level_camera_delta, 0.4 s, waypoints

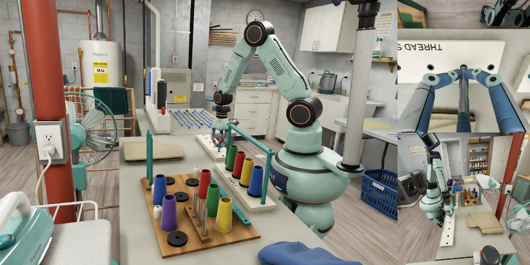R 135 464 1313, 0 100 0, -24 0 -97, 5, tips 0 -11 146, 9 5 146, -9 5 146. Base. Camera 525, 2 29 96, 100 -5 0

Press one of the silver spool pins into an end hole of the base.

R500505500500500500495t500508496i488494493m512493493 B500500500
